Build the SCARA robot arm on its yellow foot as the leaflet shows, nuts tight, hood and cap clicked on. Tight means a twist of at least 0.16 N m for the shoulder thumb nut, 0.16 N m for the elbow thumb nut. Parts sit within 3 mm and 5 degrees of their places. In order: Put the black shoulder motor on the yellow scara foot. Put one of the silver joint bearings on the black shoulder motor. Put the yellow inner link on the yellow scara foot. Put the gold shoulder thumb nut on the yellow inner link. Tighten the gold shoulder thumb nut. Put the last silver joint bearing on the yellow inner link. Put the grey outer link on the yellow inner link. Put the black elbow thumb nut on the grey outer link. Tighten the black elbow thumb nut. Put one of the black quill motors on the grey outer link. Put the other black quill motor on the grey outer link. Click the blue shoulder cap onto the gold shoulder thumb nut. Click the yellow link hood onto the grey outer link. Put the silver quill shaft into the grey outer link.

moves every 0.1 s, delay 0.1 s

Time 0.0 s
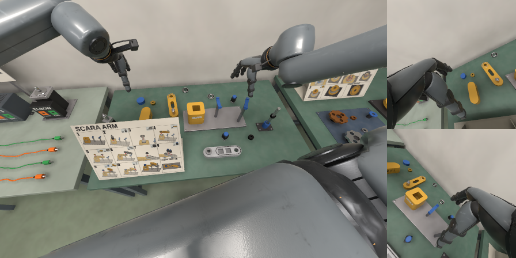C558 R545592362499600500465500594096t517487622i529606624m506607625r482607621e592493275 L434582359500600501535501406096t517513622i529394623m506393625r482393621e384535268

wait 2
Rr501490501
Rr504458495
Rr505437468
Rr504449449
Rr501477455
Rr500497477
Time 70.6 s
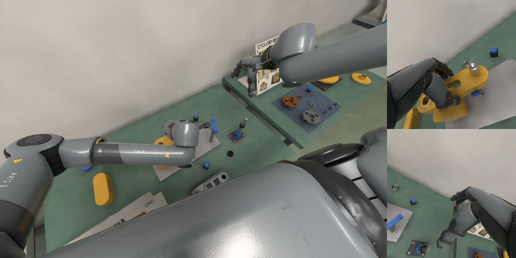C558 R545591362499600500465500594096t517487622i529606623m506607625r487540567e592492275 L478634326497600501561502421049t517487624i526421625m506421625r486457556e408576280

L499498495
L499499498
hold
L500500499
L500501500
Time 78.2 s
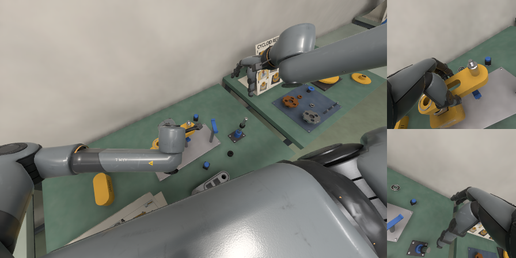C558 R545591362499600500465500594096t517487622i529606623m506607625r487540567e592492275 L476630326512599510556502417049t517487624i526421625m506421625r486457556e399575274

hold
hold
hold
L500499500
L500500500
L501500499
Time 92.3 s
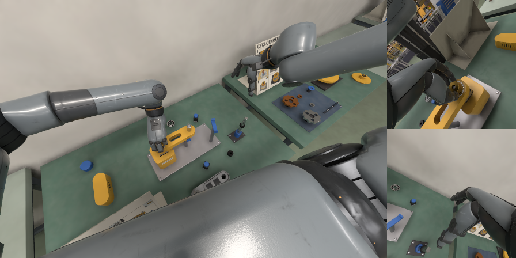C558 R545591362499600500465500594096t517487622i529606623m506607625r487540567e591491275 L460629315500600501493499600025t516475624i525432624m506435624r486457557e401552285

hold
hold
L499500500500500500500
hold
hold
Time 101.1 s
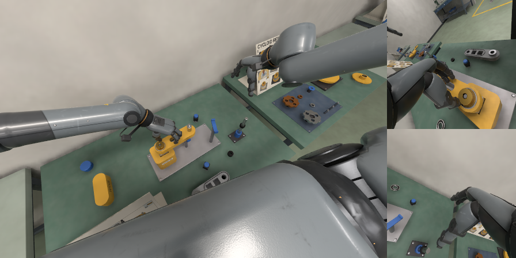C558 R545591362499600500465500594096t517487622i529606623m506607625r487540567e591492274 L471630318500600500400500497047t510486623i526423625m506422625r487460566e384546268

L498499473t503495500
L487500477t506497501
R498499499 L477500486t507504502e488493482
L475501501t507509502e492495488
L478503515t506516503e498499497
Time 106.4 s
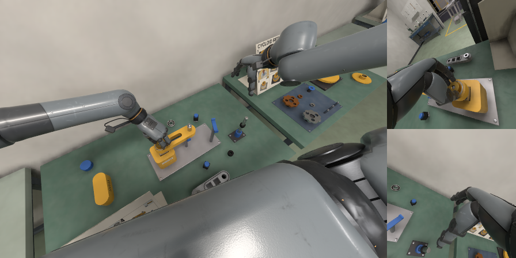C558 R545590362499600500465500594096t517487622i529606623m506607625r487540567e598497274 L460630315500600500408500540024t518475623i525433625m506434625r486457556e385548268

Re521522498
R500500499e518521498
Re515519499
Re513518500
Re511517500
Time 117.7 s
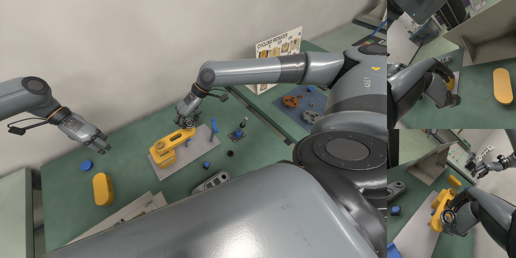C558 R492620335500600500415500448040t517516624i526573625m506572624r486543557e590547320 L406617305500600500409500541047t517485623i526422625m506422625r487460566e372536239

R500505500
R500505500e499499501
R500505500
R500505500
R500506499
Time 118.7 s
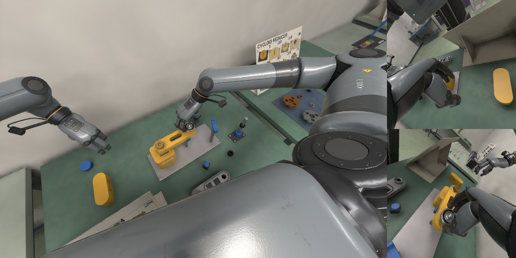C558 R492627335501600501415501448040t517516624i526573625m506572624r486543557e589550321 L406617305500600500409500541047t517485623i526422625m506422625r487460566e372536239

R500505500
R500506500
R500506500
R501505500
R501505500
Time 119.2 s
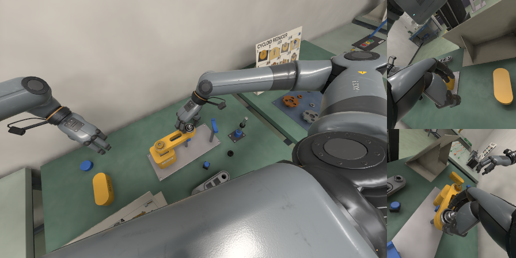C558 R491629335500600501415501448040t517516624i526573625m506572624r486543557e589551321 L406617305500600500409500541047t517485623i526422625m506422625r487460566e372536239

R500506500
R500506500
R500505500
R500500500
hold
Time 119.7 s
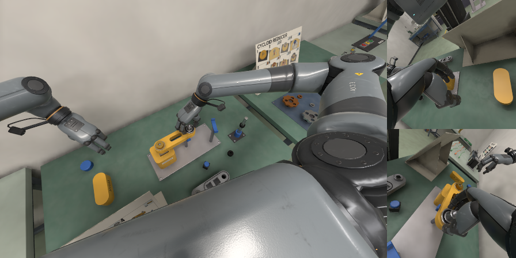C558 R491631335500600501415500448040t517516624i526573625m506572624r486543557e588552321 L406617305500600500409500541047t517485623i526422625m506422625r487460566e372536240

R500500500
Rt502517497
hold
hold
Rt501511499i500494499m500496499
Rt500502500i500499500m500499500
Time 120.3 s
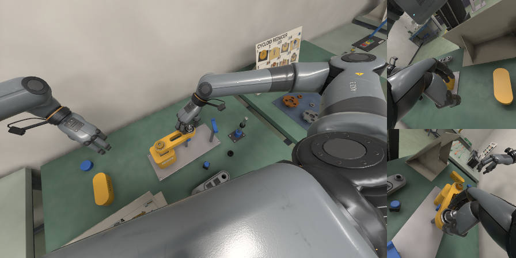C558 R491631335500600501415501448040t517516624i526573625m506572624r486543557e589552321 L406617305500600500409500541047t517485623i526422625m506422625r487460566e372536239

Rt500499500i500501500m500501500
R500499500t500499500i500502500m500501500
R500495500t500499500i500502500m500502500
R500488500t500498500i500502500m500503500
R500478500t500494500i501508500m500508500r500499502
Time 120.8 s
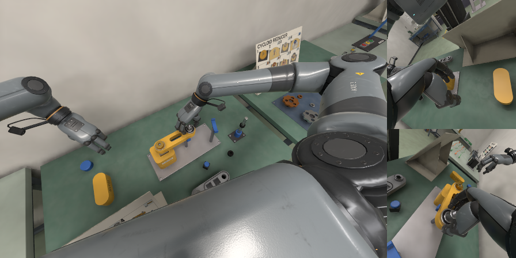C558 R491630335500600501415501448044t517514624i526575625m506574625r486543557e589552321 L406617305500600500409500541047t517485623i526422625m506422625r487460566e372536239

R500467500t500493500i501510500m500510500r500498506
R499457500499500500500t500496500r500497507
R500452500i500503500r500499506
R500458500r500500504
R500469500e503485497
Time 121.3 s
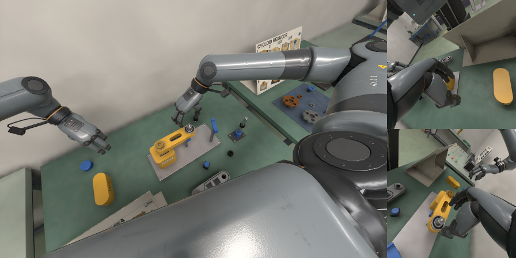C558 R491612335500600500415501448060t517508624i527585625m506584625r487540564e591544319 L406617305500600500409500541047t517485623i526422625m506422625r487460566e372536239

R500484500r500500502
R500495500t500501500
hold
hold
R504497510 L512501497500502500500t500503500i500497500m500497500
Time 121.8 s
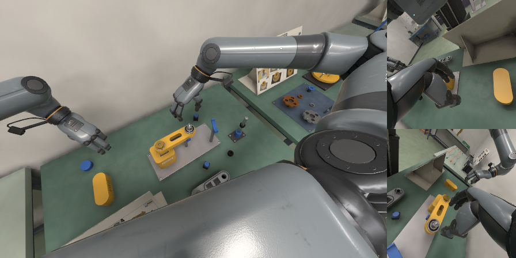C558 R492603335501600500415501448060t517508624i527585625m506585625r487541567e592540319 L406616305500600500409500541047t517485623i526422625m506422625r487460566e372536239

R510494521 L526503493500503500500t500509500i501491500m500491500
R516491532 L539505491500505500500t500514500i501486500m500486500
R519489539 L547505489500506500500
R520487543500500501500 L551506488500506500500e503501513
R520487543 L551506488500506500500
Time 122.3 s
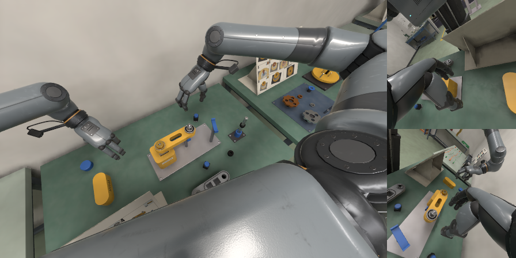C558 R497600348500600500415500448060t517508624i527585625m506585625r487541567e592540319 L422618302500600500412500547071t517497623i528409625m506409625r487460566e372537242

R520487543 L551506488500507499500m500499500
R520487543e489498508 L551506487500507499500
R519487542 L551506487500507500500
R518488540 L551506487500507500500
R515491532500500500500 L551506488500506499500e515510531
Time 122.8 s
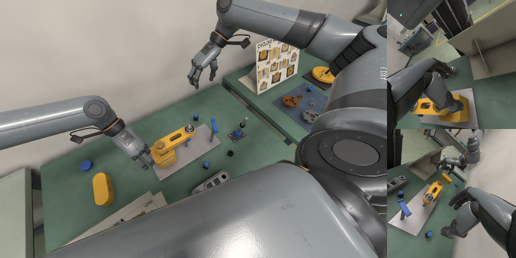C558 R509592373500600500415499448060t517508624i527585625m506585625r487541567e585540324 L452622295499600499419500559076t517499623i528407625m506407625r487460566e377542257

R511493523 L551506488501506499500e518509532
R506496512 L552506487501507499500e523509535
L551505487500507499500e525512534
L551505487500506500500e530514534
L551506487500506500500e534514533
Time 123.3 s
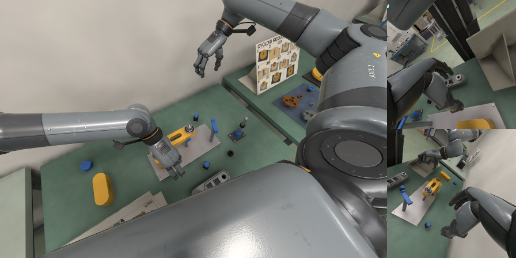C558 R513590381500600499415499448060t517508624i527585625m506585625r487541567e582541325 L476625289500600500426500567076t517499623i528407625m506407625r487460566e387547272

L551508487500507499500e537514531
L550511488500507499500e540516528
L547517489501506499500e544516525
L544524489501506499500e545519520
L537533491500507499500
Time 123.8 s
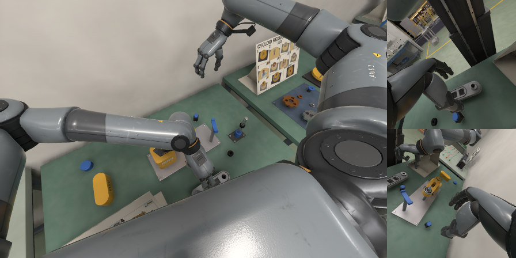C558 R513590381500600500415500448060t517508624i527585625m506585625r487541567e582541325 L503631283500600500435500576076t517499623i528407625m506407625r487460566e408555288

L529541493500507499500
R500500500 L518546496501506499500
L509547498501506500500
L503540499501505500500
L501529499501503499500e510513497
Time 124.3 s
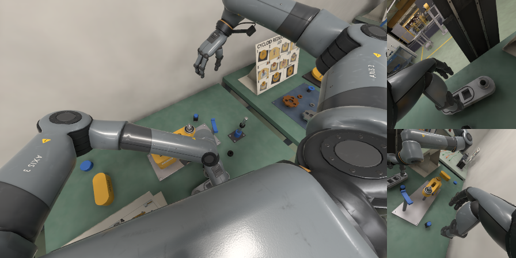C558 R513590381500600500415500448060t517508624i527585625m506585625r487541567e582541325 L517653280499600500445500583076t517499623i528407625m506407625r487460566e427570291

L500515500
hold
L499500501500500500500
hold
hold
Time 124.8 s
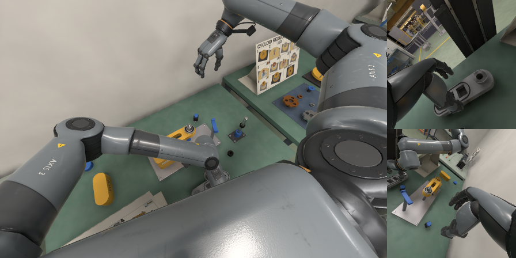C558 R513590381500600500415500448060t517508624i527585625m506585625r487541567e582541325 L517661280500600500447500585076t517499623i528407625m506407625r487460566e430573291

hold
L497510503500501500500t500494501i500505500m500505500
L495520505
L496523504t500495500i500505500m500505500
L499520501t500496500i500501500m500501500
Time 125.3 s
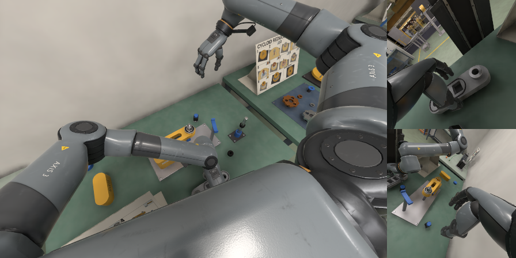C558 R513590381500600500415500448060t517508624i527585625m506585625r487541567e582541325 L516666281500600500448500585067t517495624i527412625m506411625r487460566e430576290

L500512500t500488499i500505500m500505499r500499498
Lt500498500i500502500m500502500r500500501
Lt500503500i500501500m500501500r500500501
L500500500i500498500m500499500
Lt500497500i500503500m500503500
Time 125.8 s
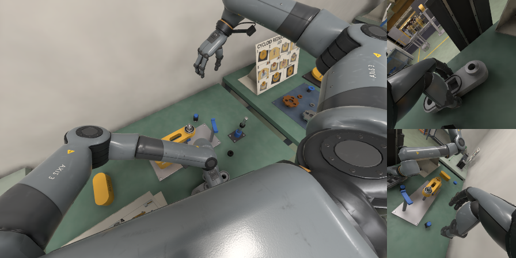C558 R513590381500600500415500448060t517508624i527585625m506585625r487541567e582541325 L516671281500600500448500585061t517492624i527414625m506414624r487460567e432579288

Lt500495500i500505500m500505500
hold
Lt500496500i500499500m500499500
Lt500496500
Lt501486499i499508500m500508499r500500499
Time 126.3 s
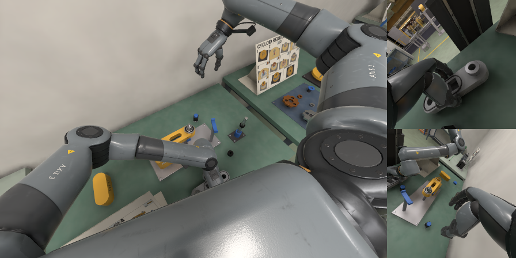C558 R513590381500600500415500448060t517508624i527585625m506585625r487541567e582541325 L516671281500600500448500585055t517487624i527415625m506415625r487460567e432579288

Lt502470493i499517498m500517496r500500497
Lt504458486i498524496m500524494
L500498500m500522494r500500497
L500489500t504458485i498525495m500524493r500500497
L500478499r500500497
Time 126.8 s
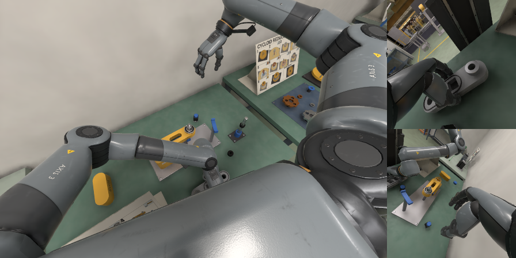C558 R513590381500600500415500448060t517508624i527585625m506585625r487541567e582541325 L516670281500600500448500585049t517484624i527418625m506418624r487460563e431579288

L500463499r500500497e491478509
L500451499e489472510
L500445500i498524496r500499497e488470509
L500444500
L500444501
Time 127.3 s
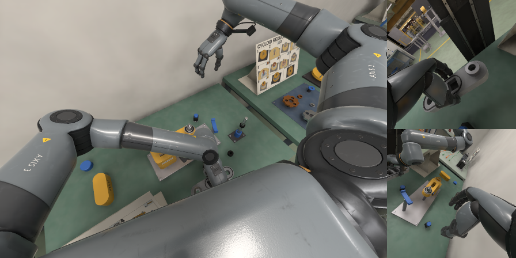C558 R513590381500600500415500448060t517508624i527585625m506585625r487541567e582541325 L516645281500600500448500585049t516484624i527418625m506418624r487459558e425565292

L499446503499499501500t506458485r500499499
L499454506499492501500e489476502
L499464509499484500500
L499473511500478500500
L499478512500474500500
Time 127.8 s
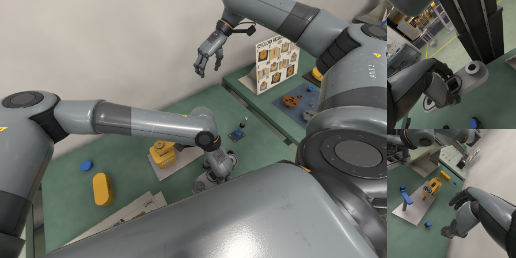C558 R513590381500600500415499448060t517508624i527585625m506585625r487541567e582541325 L515624284500600500435500576049t517484624i527418625m506418624r487458557e419555293

L499481514500473500500
L499483515500472500500e484481494
L499485517499472500500e485480494
L499487518499472500500e486483494
L498489519500472500500e488489494
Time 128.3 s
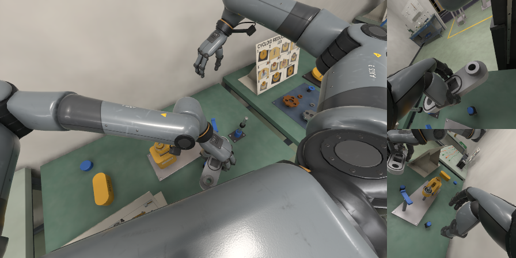C558 R513589381500600500415499448060t517508624i527585625m506585625r487541567e582540325 L515615294500600499404500529049t517484624i527418625m506418624r487458557e408544289

L498491520500472500500e489495494
L498493521500473500500e492502495
Re500501500 L499495521500473500500e493509495
L499496522500472500500e495515496
L499497522500472500500e497518497
